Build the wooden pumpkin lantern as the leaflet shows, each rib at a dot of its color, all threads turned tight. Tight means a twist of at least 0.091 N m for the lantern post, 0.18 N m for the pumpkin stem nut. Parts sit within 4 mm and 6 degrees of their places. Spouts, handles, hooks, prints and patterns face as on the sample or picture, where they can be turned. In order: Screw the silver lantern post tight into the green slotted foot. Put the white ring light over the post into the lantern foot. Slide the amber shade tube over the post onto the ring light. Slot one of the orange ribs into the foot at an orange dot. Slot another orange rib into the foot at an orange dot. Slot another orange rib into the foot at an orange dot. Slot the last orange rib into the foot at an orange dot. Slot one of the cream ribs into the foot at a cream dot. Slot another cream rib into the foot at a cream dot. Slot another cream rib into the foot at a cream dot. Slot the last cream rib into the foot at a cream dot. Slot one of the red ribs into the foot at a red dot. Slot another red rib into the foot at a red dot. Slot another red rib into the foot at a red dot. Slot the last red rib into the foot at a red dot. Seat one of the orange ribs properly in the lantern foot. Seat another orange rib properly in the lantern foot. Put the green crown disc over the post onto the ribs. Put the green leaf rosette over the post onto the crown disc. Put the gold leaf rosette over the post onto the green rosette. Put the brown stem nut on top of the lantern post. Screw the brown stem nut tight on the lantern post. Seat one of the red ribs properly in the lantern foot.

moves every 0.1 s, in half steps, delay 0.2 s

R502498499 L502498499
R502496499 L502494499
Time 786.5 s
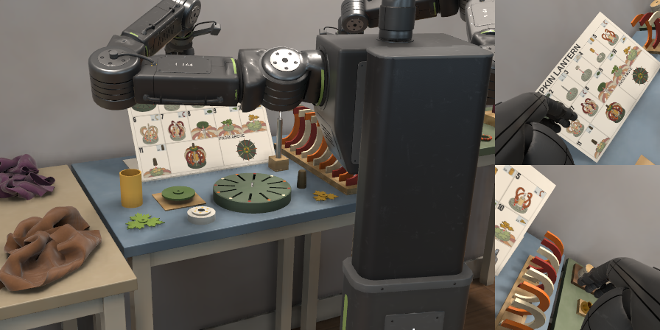C520 R561597684500600500486500599081t513490603i518589604m503590605r489590602l476588586e635540636 L464589636500600500514500401081t513510603i518411604m503410605r489410602l476412586e439568547

R502488499e498490501 L502486499e499488502
R503474497e498476501 L503474497e499474502
R503460497e498460501 L503460497e500458500
R503446497e498450501 L503446497e499446502
R503434497e498442499 L503434497e499440504
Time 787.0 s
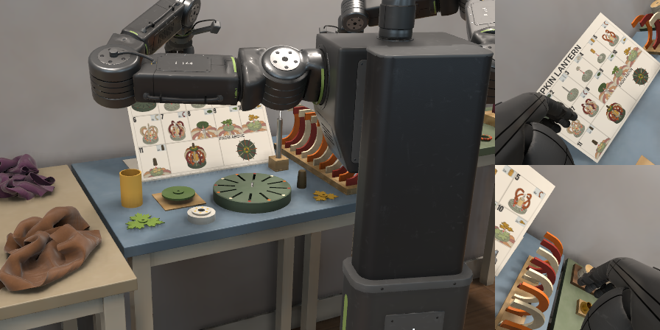C520 R561596684500600500486500599081t513490603i518589604m503590605r489590602l476588586e635539636 L464587636500600500514500401081t513510603i518411604m503410605r489410602l476412586e439567547

R502428499e498440499 L502428499e500438506
R502430499e498440499 L502432499e500438506
R502436499e498442499 L502436499e499440504
R502442499e498444501 L502442499e499442502
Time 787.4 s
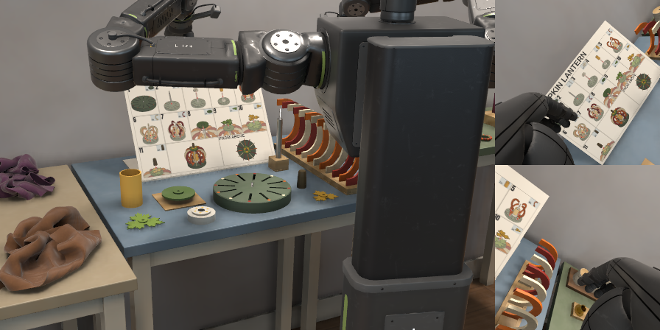C520 R561587684500600500486500599081t513490603i518589604m503590605r489590602l476588586e636530636 L464578636500600500514500401081t513510603i518411604m503410605r489410602l476412586e439559547

R502444499e498446501 L503442497e499442502
R503444497e498446501 L503444497e499442502
R503444497e499446502 L503442497e499442502
R503442497e499444502 L502440499e499442502
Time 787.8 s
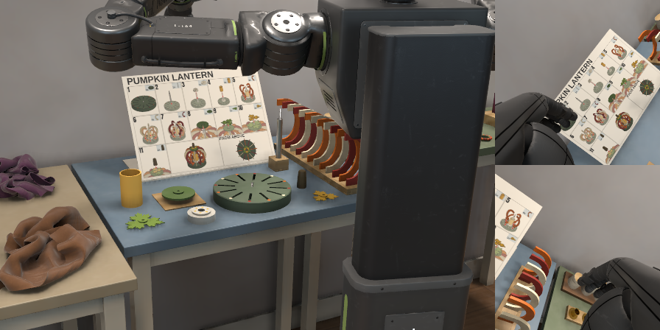C520 R561577684500600500486500599081t513490603i518589604m503590605r489590602l476588586e635521636 L464569636500600500514500401081t513510603i518411604m503410605r489410602l476412586e439550547

R502440499e498444501 L502438499e499440502
R502440499e498442501 L502440499e499440502
R502440499e498442501 L503440497e499440502
R503440497e498442501 L503440497e499440502
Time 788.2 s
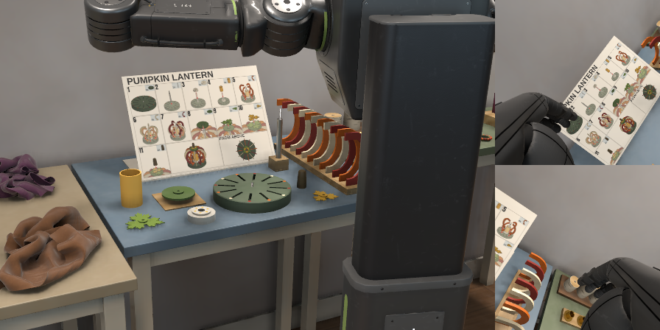C520 R561568684500600500486500599081t513490603i518589604m503590605r489590602l476588586e636512636 L464560636500600500514500401081t513510603i518411604m503410605r489410602l476412586e439541547

R503442497e498442501 L503440497e499440502
R503440497e498442501 L502440499e499440502
R502442499e498444501 L502442499e499440502
R502448499e498446501 L502448499e500442500
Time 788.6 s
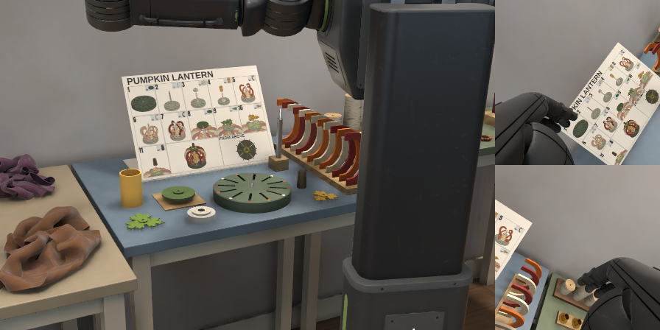C520 R561559684500600500486500599081t513490603i518589604m503590605r489590602l476588586e636503636 L464551636500600500514500401081t513510603i518411604m503410605r489410602l476412586e439532547

R502458499e497454503 L503458497e501450498
R503474497e497468503 L503472497e501464498
R503486497
hold
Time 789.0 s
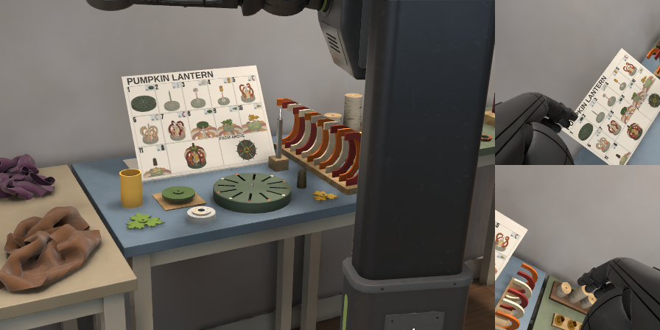C520 R561551684500600500486500599081t513490603i518589604m503590605r489590602l476588586e635494636 L464542636500600500514500401081t513510603i518411604m503410605r489410602l476412586e439523547

hold
hold
B500500501
B502499508
B506498521
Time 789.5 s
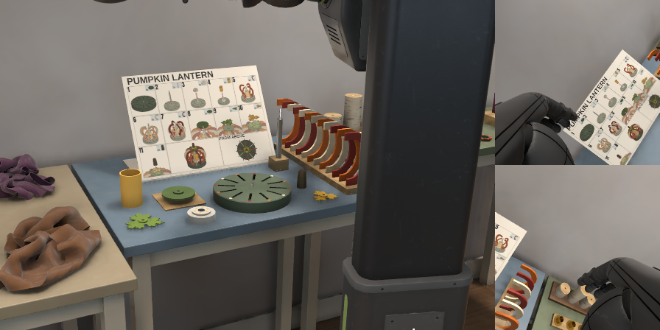C520 R561550684500600500486500599081t513490603i518589604m503590605r489590602l476588586e635492636 L464541636500600500514500401081t513510603i518411604m503410605r489410602l476412586e439520546

B510497536
B513496549
B516494559
B518494568
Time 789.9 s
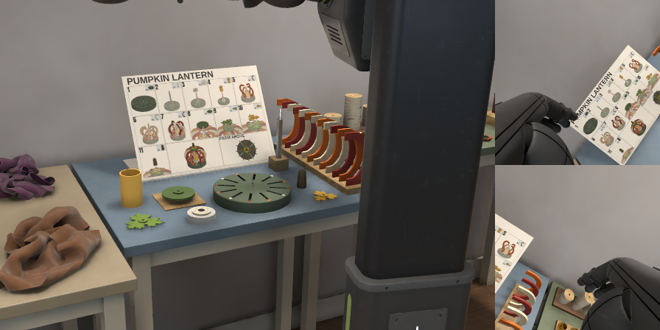C520 R553549685500600500481500598081t513490603i518589604m503590605r489590602l476588586e630492642 L459541632500600500519500402081t513510603i518411604m503410605r489410602l476412586e440520541

B519494573
B520494576
B520493575
B519494571
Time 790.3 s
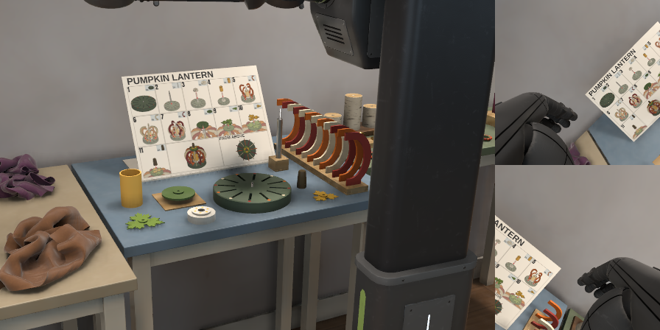C520 R527550688500600500462500593081t513490603i518589604m503590605r489590602l476588586e611492659 L445541617500600500538500407081t513510603i518411604m503410605r489410602l476412586e443520524

B517494565
B515495556
B512496545
B509497531
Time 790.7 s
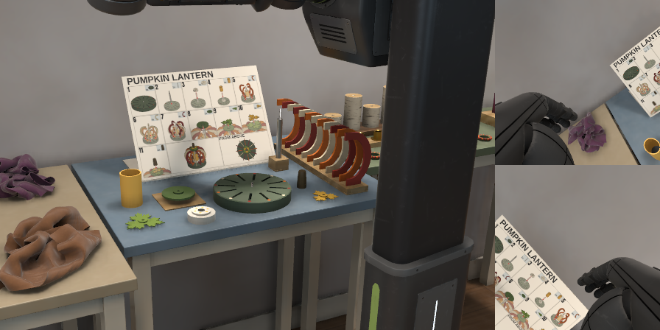C520 R499550683501600500444500583081t513490603i518589604m503590605r489590602l476588586e587492674 L433541597500600500556500417081t513510603i518411604m503410605r489410602l476412586e451520506

B505498517
hold
hold
hold
